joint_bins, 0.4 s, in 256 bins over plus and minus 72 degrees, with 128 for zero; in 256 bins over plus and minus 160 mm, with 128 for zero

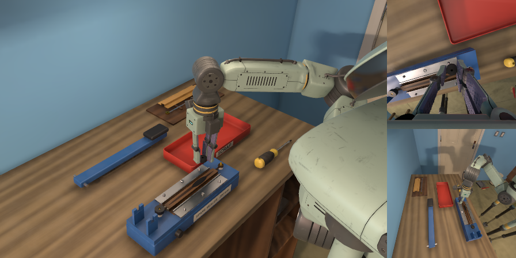R joints 57 110 -72 121 117 -95 -111, 599 56 117, 0 0 -100, -2 -100 0, 23. Torso joints 605. Base. Camera -90 548 793, 68 -45 -57, -53 -85 4

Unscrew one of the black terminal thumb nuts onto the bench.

113 128 124 120 126 128 201 42 128 128 128 128
